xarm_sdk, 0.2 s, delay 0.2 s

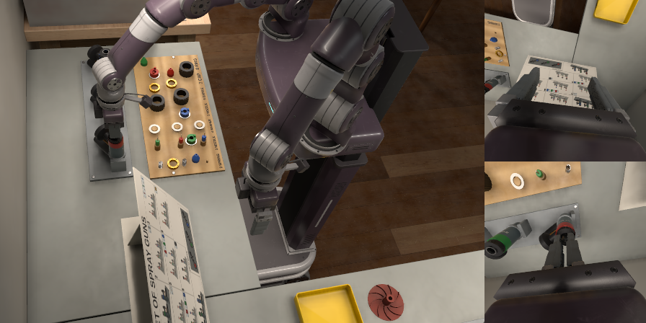R 547 -24 162, 0 1 -100, 0 100 1, 12. L 283 365 357, 0 0 -100, 0 100 0, 94. Base. Camera 563 840 1315, -25 -51 -82, -96 22 15
right.set_servo_cartesian([547.5, -23.5, 162.1, 179.6, -0.1, 180.0])
right.set_gripper_position(107)
left.set_servo_cartesian([283.1, 364.9, 357.2, 179.8, -0.1, 180.0])
left.set_gripper_position(850)
base.move(0.0, 0.0, 0.0)

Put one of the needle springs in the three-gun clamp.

right.set_servo_cartesian([547.4, -22.9, 159.4, 179.6, -0.1, 180.0])
right.set_gripper_position(242)
left.set_servo_cartesian([282.9, 364.9, 357.2, 179.8, 0.0, 180.0])
base.move(-0.2, -0.2, 0.0)
